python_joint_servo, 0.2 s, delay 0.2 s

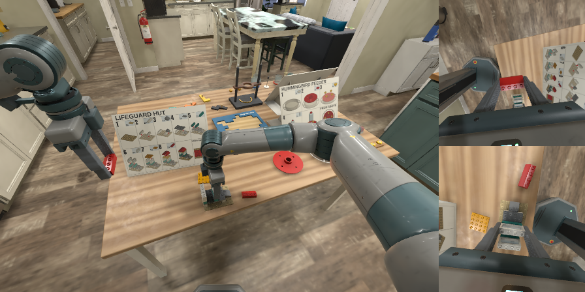R joints 76 14 -97 102 -106 83 -15, 517 21 80, 0 0 -100, -97 -26 0, 63. L joints 105 63 -87 132 -74 97 -4, 431 303 348, 0 0 -100, 96 27 0, 63. Torso joints 762. Base. Head 0 45. Camera 137 2 710, 71 0 -71, 0 -100 0
right.servo_j([1.328, 0.245, -1.694, 1.779, -1.842, 1.448, -0.268])
right.gripper.move(0.063)
left.servo_j([1.827, 1.097, -1.514, 2.312, -1.296, 1.697, -0.064])
left.gripper.move(0.063)
torso.move(0.762)
base.move(0.000, 0.000, 0.000)
head.move(0.001, 0.781)

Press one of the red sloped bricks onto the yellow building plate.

right.servo_j([1.325, 0.244, -1.697, 1.773, -1.847, 1.443, -0.280])
right.gripper.move(0.053)
left.gripper.move(0.053)
